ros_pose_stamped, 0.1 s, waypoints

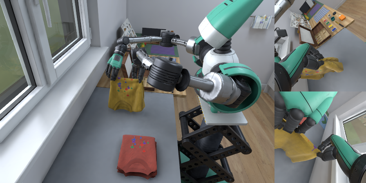R 576 -90 240, 26 9 -96, -2 100 9, 1, tips 13 37 125, 21 52 126, 7 54 128, -13 47 122, -28 49 109. L 420 -94 240, 3 6 -100, 0 100 6, 0, tips 14 -37 124, 21 -52 126, 5 -52 126, -13 -48 122, -28 -49 110. Base. Camera 356 834 783, 7 -83 -56, -99 -11 4
right_pose: {position: {x: 0.5759, y: -0.0901, z: 0.2396}, orientation: {x: -0.002, y: 0.990, z: 0.046, w: 0.131}}
right_gripper: {position: 0.0009}
right_thumb: {thumb_x: 0.0131, thumb_y: 0.0368, thumb_z: 0.1248}
right_index: {index_x: 0.0210, index_y: 0.0519, index_z: 0.1260}
right_middle: {middle_x: 0.0073, middle_y: 0.0535, middle_z: 0.1276}
right_ring: {ring_x: -0.0127, ring_y: 0.0466, ring_z: 0.1218}
right_little: {little_x: -0.0278, little_y: 0.0487, little_z: 0.1093}
left_pose: {position: {x: 0.4197, y: -0.0937, z: 0.2405}, orientation: {x: 0.001, y: 0.999, z: 0.031, w: 0.017}}
left_gripper: {position: 0.0000}
left_thumb: {thumb_x: 0.0143, thumb_y: -0.0370, thumb_z: 0.1244}
left_index: {index_x: 0.0214, index_y: -0.0523, index_z: 0.1263}
left_middle: {middle_x: 0.0051, middle_y: -0.0518, middle_z: 0.1265}
left_ring: {ring_x: -0.0129, ring_y: -0.0475, ring_z: 0.1221}
left_little: {little_x: -0.0278, little_y: -0.0490, little_z: 0.1095}
base: {forward: 0.0000, left: 0.0000, turn_left: 0.000}

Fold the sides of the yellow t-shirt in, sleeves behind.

right_pose: {position: {x: 0.5763, y: -0.1006, z: 0.2275}, orientation: {x: -0.002, y: 0.990, z: 0.051, w: 0.130}}
right_gripper: {position: 0.0000}
right_thumb: {thumb_x: 0.0198, thumb_y: 0.0732, thumb_z: 0.1062}
right_index: {index_x: 0.0189, index_y: 0.0292, index_z: 0.1148}
right_middle: {middle_x: 0.0051, middle_y: 0.0383, middle_z: 0.1196}
right_ring: {ring_x: -0.0127, ring_y: 0.0473, ring_z: 0.1218}
right_little: {little_x: -0.0275, little_y: 0.0496, little_z: 0.1093}
left_pose: {position: {x: 0.4193, y: -0.1040, z: 0.2301}, orientation: {x: 0.001, y: 0.999, z: 0.033, w: 0.017}}
left_thumb: {thumb_x: 0.0193, thumb_y: -0.0726, thumb_z: 0.1067}
left_index: {index_x: 0.0190, index_y: -0.0296, index_z: 0.1159}
left_middle: {middle_x: 0.0050, middle_y: -0.0404, middle_z: 0.1197}
left_ring: {ring_x: -0.0128, ring_y: -0.0474, ring_z: 0.1219}
left_little: {little_x: -0.0277, little_y: -0.0499, little_z: 0.1095}
